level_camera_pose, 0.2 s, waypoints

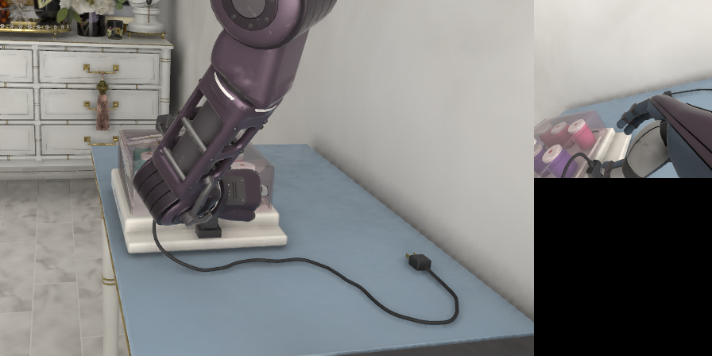R -37 297 888, -24 41 88, 96 -2 27, 44, tips 13 11 105, 20 68 106, 5 68 106, -9 34 56, -18 32 50. Base. Camera 418, 2 30 95, 100 -7 0
R491574472476541588596498527044t500500500i500500500m500500500r500500500l500500500 B500500500

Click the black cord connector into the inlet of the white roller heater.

done
